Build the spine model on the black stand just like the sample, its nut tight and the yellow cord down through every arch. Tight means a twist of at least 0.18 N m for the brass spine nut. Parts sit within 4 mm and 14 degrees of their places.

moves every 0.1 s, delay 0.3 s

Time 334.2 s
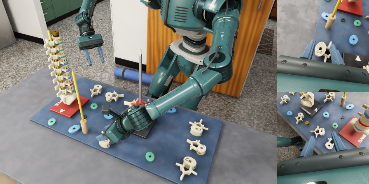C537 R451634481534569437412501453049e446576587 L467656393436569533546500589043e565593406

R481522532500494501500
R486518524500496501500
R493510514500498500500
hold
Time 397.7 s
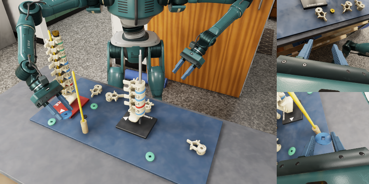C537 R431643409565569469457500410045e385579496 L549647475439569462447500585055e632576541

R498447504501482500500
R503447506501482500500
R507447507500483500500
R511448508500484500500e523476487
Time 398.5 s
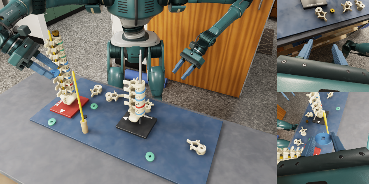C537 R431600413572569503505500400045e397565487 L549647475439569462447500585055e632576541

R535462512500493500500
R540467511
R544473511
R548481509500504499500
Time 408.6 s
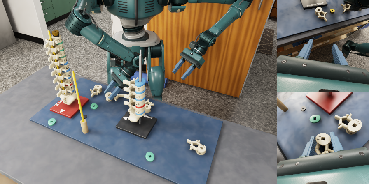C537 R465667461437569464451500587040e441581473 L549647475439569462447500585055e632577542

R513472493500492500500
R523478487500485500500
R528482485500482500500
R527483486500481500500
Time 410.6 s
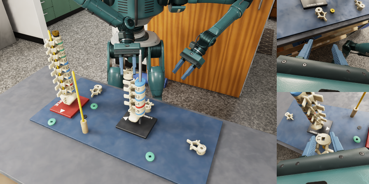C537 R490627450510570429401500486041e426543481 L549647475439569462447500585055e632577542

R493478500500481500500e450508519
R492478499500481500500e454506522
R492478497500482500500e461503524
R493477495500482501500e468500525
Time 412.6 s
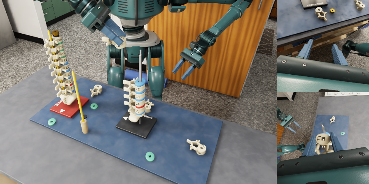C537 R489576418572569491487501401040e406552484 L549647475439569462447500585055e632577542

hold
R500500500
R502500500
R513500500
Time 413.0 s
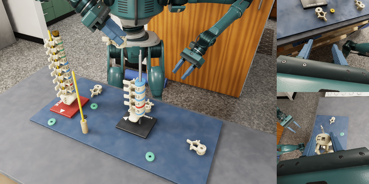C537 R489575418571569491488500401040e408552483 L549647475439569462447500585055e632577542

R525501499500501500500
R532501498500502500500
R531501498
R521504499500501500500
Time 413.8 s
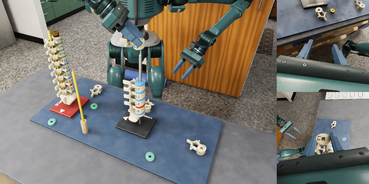C537 R504577417571570490486500401040e417551479 L549647475439569462447500585055e632577542

R500525500
R500535500
R499545500
R499547500
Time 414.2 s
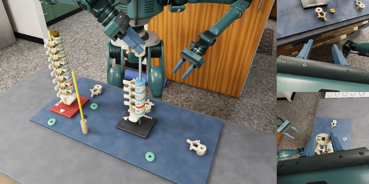C537 R505585417571569490486500401040e416554479 L549647475439569462447500585055e632576542

R499544500
R499533501
R499520500
R499510500
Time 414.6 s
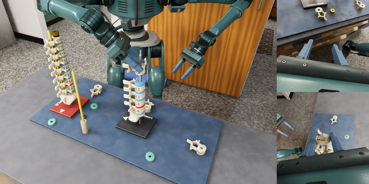C537 R505603417571569490486500401040e414562478 L549647475439569462447500585055e632577542

hold
hold
R499502500500500501510
R499502500500500501508
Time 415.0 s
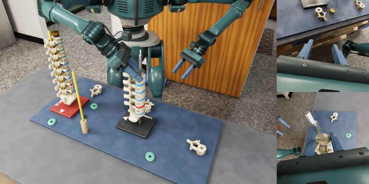C537 R505610417572569490486500401040e414567478 L549647475439569462447500585055e632576542

hold
hold
R499498500
R490490501
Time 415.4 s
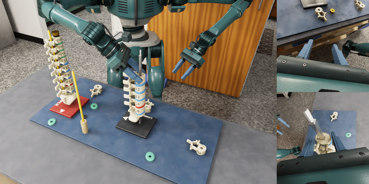C537 R504611417571570490486500401048e414567478 L549647475439569462447500585055e632577541

R479480503
R471473503e479487511
R466473501e479488512
R460476495e480493512
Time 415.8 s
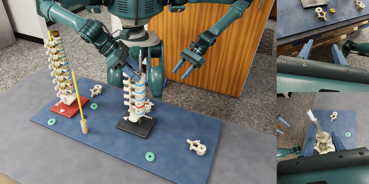C537 R500606418571570490486500401048e410565479 L549647475439569462447500585055e632577541

R455481490e483495511
R452485488
R451488489
R451491490500501500500
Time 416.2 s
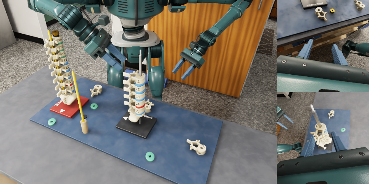C537 R483596416571570489485500401048e402561484 L549647475439569462447500585055e632577542

R450494491
R449499493
R449504495
R450509497
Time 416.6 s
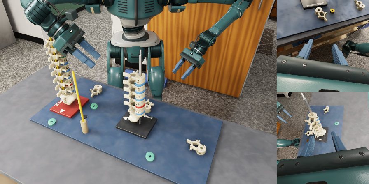C537 R461591412571570489485500401048e396562488 L549647475439569462447500585055e632577542

R451515499
R454522502
R457527504
R461533505500501500500e489512509
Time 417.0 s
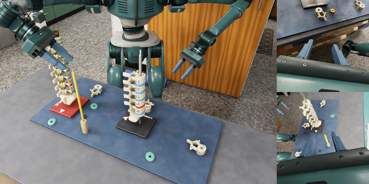C537 R439595410571570489485500401048e391565491 L549647475439569462447500585055e632577542

R466538507e490512507
R470542508501502500500
R475543509
R479545509500502500500
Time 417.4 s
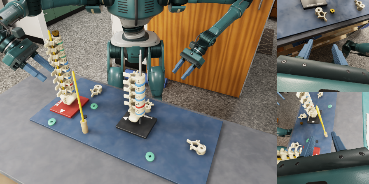C537 R422609413571569488484500401048e387571494 L549647475439569462447500585055e632577542

R483547509
R487549510500503500500
R489550509500504500500
R493551508500504501500
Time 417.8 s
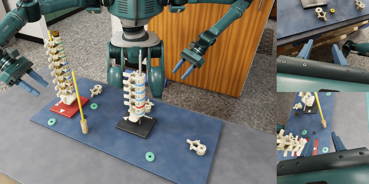C537 R413626416571569487481500402048e384577497 L549647475439569462447500585055e632577542

R496550506500504501500
R499543505500504500500
R500534503500504500500
R500519501
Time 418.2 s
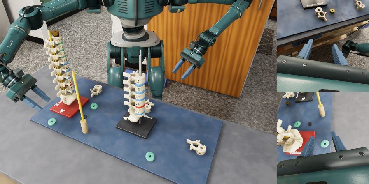C537 R409651420570570482475500403048e383589500 L549647475439569462447500585055e632577542

R500507500
hold
hold
R500500500500504500503
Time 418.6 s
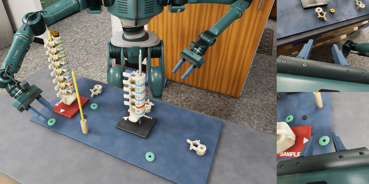C537 R409660421569569480472500404048e384593500 L549647475439569462447500585055e632577542

R500500500500507500500
R499499500500508500500
R500499500500507500500
hold
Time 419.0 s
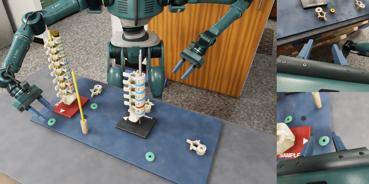C537 R409660421568570476467500406051e382593503 L549647475439569462447500585055e632577542

Re499496501
hold
hold
R502509500500501500500
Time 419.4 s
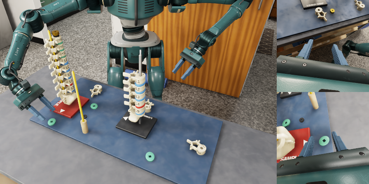C537 R409660421566570472461500408051e380591505 L549647475439569462447500585055e632577542

R505517501
R504520500
R501518500
R501514500
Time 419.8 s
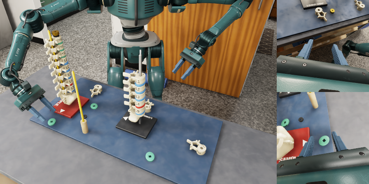C537 R410664421566570472460500408051e381593504 L549647475439569462447500585055e632577542

R500509500
R500504500
hold
hold
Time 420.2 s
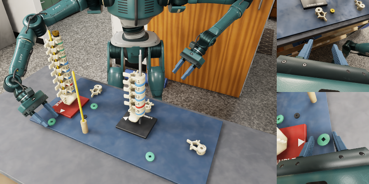C537 R410670421566569471460500408051e383596503 L549647475439569462447500585055e632577542

hold
R500502500500500500476
hold
hold
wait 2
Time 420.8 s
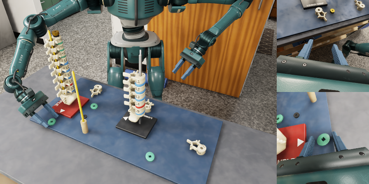C537 R410670421566569471460500408046e383597503 L549647475439569462447500585055e632577542

hold
R499494500
R499480499
R502467497500495500500
R504471495500492500500
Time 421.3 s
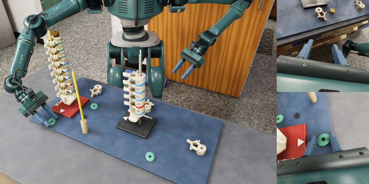C537 R410670421566569472460500408036e383597503 L549647475439569462447500585055e632577542

R503487496
R501498499
hold
R501500500500500500525
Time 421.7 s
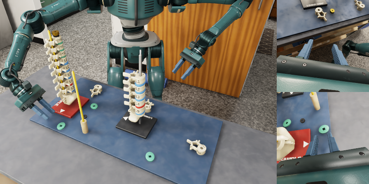C537 R411659420568569476467500406027e382592502 L549647475439569462447500585055e632577542

R507501495500497500500
R516503488500493500500
R521504487500492500500
R520503490500493500500
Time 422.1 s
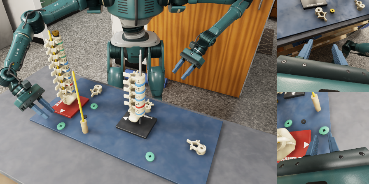C537 R411659420568569476467500406030e382592502 L549647475439569462447500585055e632577542

R513502495
hold
hold
hold
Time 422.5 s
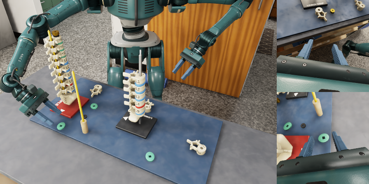C537 R420660415570569484478500403052e392595493 L549647475439569462447500585055e632577542

R503508501500499500500
R506516503500498500500
R506519502
R502517500
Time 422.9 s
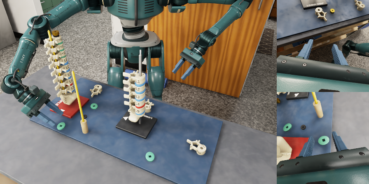C537 R420661415570569484478500403052e393595493 L549647475439569462447500585055e632577542

R500514500
R500510500
R500505500
hold
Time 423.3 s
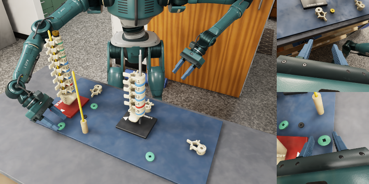C537 R422668416571569485479500402052e397600491 L549647475439569462447500585055e632577542

hold
R500501500500500501477
hold
hold
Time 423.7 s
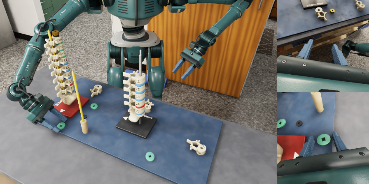C537 R422670416571569485479500402052e398601491 L549647475439569462447500585055e632577542

hold
hold
hold
R499499500
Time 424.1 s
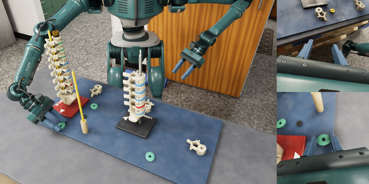C537 R422670416570570485479500402037e398601491 L549647475439569462447500585055e632577542

R498486500500500500490
R498470499
R494458500500499500500
R490452501500498500500
R488449500500498499500
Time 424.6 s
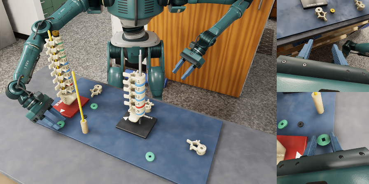C537 R422664416570570485479500402037e394597492 L549647475439569462447500585055e632577542

R489448499500498499500
R491448498500497500500
R494447498e496474500
R498447497500498500500e499474499
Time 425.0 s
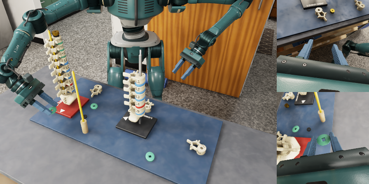C537 R418645415571569486481500402037e388589495 L549647475439569462447500585055e632577542

R502447497500498500500e503478496
R508448496500498500500e505479494
R513449495500498500500e508478493
R519452495e509477494
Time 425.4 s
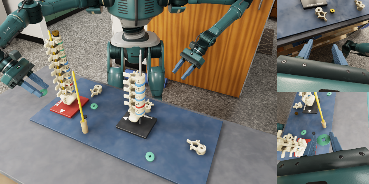C537 R416619414571570489485500401037e386576495 L549647475439569462447500585055e632577542

R525454496e508479495
R531458497500501500500
R536462497500503500500
R541467499500504499500
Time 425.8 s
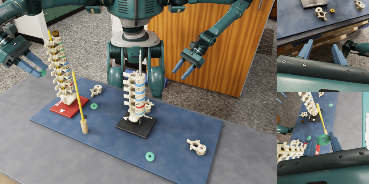C537 R424597412571570490487500401037e390566492 L549647475439569462447500585055e632577542

R545473501500505499500
R548479502500506500500
R550483504500507500500
R551487506499508500500e503487502
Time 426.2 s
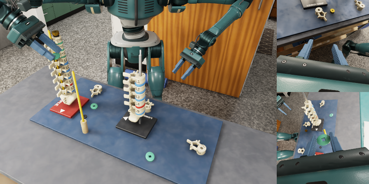C537 R439584411571570487482500402037e391561492 L549647475439569462447500585055e632577542

R551491508499509499500e503487502
R550495510500510499500e505487500
R550499512500510500500e508485499
R550501513500511500500
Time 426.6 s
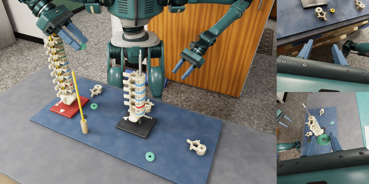C537 R464577414568570478469500405037e393554492 L549647475439569462447500585055e632577542

R548502514500512499500
R541504513500511499500
R531504511500509500500
R517502506
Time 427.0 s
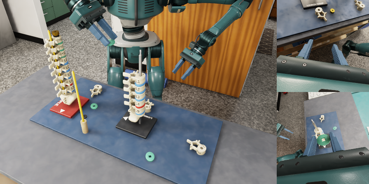C537 R485577419564569467454500411037e398547491 L549647475439569462447500585055e632577542

hold
R499500500
hold
R502500499
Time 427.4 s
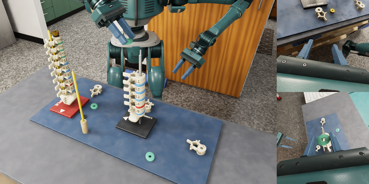C537 R494578422561569462447500415037e402543491 L549647475439569462447500585055e632577542

R511501494500501500500
R520502488500503500500
R523502486500503500500
R521502487500502500500
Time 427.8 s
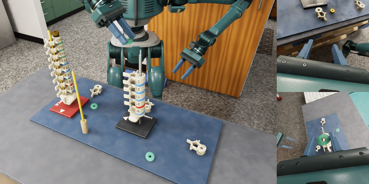C537 R496578421561569462447500415037e404543490 L549647475439569462447500585055e632577542

R513504492
R505507497500501500500
R501509499
R500512500e500500500
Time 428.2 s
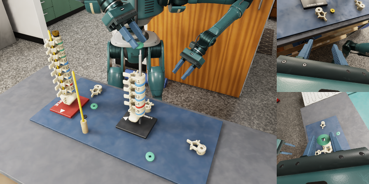C537 R504580416560570460444500417037e412542485 L549647475439569462447500585055e632577542

R500517500
R500521500
R500530500
R499537500
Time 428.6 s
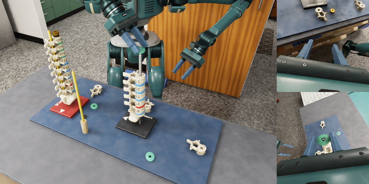C537 R505585416559570460444500417037e413543485 L549647475439569462447500585055e632577542

R499537500
R499534500
R500526500
R500516500
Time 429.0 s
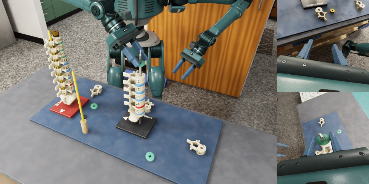C537 R505599416559570460444500417037e412548483 L549647475439569462447500585055e632577542

R499508500
hold
hold
R500501500500500500510
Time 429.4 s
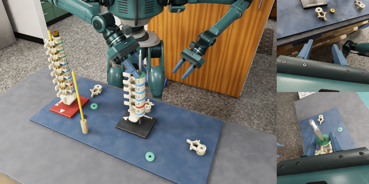C537 R505607416560569460444500417037e413551482 L549647475439569462447500585055e632577542

R500501500500500500509
hold
hold
R498497501
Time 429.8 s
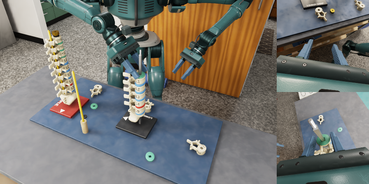C537 R504607416560569460444500417046e412551482 L549647475439569462447500585055e632577542

R491489506
R482480512
R476476519
R473479524500499500500e471487523
